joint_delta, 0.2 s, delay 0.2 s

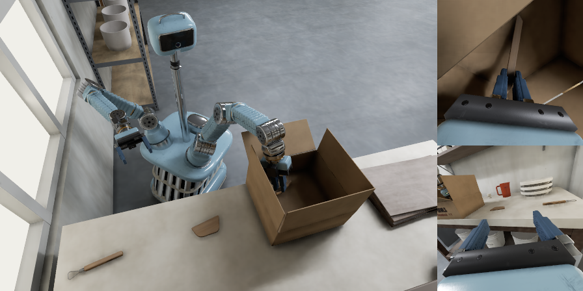R joints 33 31 95 118 47 -15 94, 428 136 94, 47 88 -1, 88 -47 1, 94. L joints 27 0 -21 52 162 -86 126, 280 672 85, 19 40 -90, -7 92 39, 17. Torso joints 242. Camera 785 712 860, -56 -32 -77, -50 87 0

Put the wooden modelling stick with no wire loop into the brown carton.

L499499501501501500502495
